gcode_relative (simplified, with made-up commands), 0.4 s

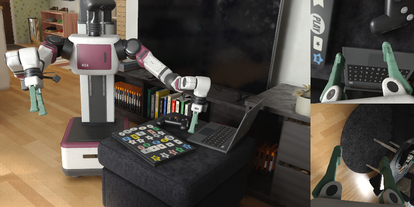R 663 -164 615, 46 18 -87, 88 -1 47, 100. L 452 481 454, -4 -11 -99, -94 35 0, 100. Camera 1787 134 1047, -94 11 -34, 11 99 4

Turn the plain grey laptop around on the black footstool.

T1 G91 G1 X0.1 Y0.3 Z0.0
T2 G91 G1 X-0.6 Y0.7 Z-4.6 A-0.1 B0.0 C0.4 S99.8
